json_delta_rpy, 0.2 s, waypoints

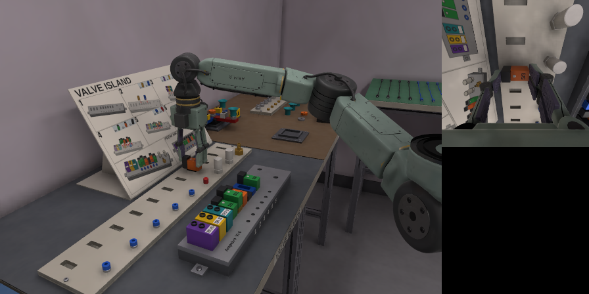R 796 -168 54, 0 0 -100, -100 0 0, 51. Base. Camera 333 535 425, 43 -82 -38, -89 -46 -2

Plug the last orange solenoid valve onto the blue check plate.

{"arm": {"position": {"x": -10.9, "y": 4.4, "z": 24.0}, "rotation": {"roll": 0.0, "pitch": 0.0, "yaw": -0.1}, "grip": 0.35}}
